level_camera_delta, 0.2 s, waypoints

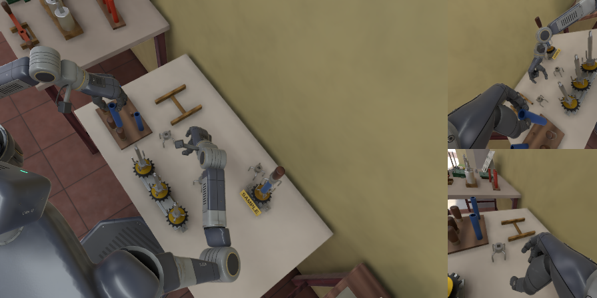R -25 1085 469, -42 90 6, 13 0 99, 36, tips 15 11 124, 15 82 125, 6 43 74, -10 41 66, -21 39 60. L -248 885 494, 0 100 0, -98 0 -21, 14, tips 16 -30 124, 23 -58 125, 6 -60 126, -10 -43 56, -22 -42 51. Base. Camera 1946, 9 92 38, 99 -10 0

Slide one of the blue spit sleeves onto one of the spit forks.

R500500500500500500501t500500500i500500500m500500500l500500499 L524468466500518500486t501484495i499507498m500510496r500500500l500500500
